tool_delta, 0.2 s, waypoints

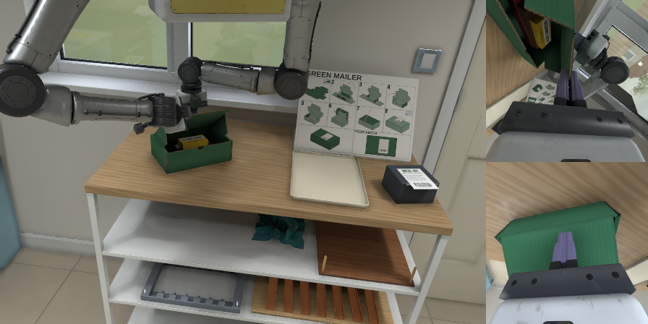R -145 545 1283, 0 100 1, 88 -1 48, 0. L -156 461 1100, 15 43 89, -26 -86 45, 2. Base. Camera 659, 3 48 88, 100 -6 0

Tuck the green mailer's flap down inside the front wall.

R495498501501499500501 L512461522421501555498 B500500500
